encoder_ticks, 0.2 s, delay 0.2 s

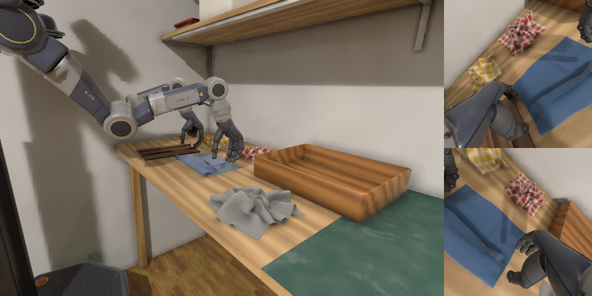R joints -18 48 35 64 -18 -89 -25, 590 -186 820, -32 -7 -94, 92 20 -33, 49, tips 15 15 125, 21 79 125, 4 79 126, -12 79 122, -28 81 109. L joints -12 42 -12 68 1 -94 27, 555 48 820, -34 -3 -94, -94 -7 34, 49, tips 15 -15 124, 23 -79 126, 6 -79 125, -10 -40 66, -21 -39 60. Torso joints 554. Base. Camera 226 -893 1070, 44 86 -27, 89 -46 1
1838,2592,2445,2778,1839,1040,1760,49,15,15,125,21,79,125,4,79,126,-12,79,122,-28,81,109,1912,2523,1910,2824,2054,981,2352,49,15,-15,124,23,-79,126,6,-79,125,-10,-40,66,-21,-39,60,554,0,0,2048

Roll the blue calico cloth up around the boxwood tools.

1808,2468,2499,3011,1967,1062,1685,50,15,14,125,21,80,125,4,80,126,-12,80,121,-28,81,109,1941,2407,1886,3033,1994,996,2349,49,15,-15,124,23,-79,126,6,-79,125,-10,-40,65,-21,-39,60,554,0,0,2048
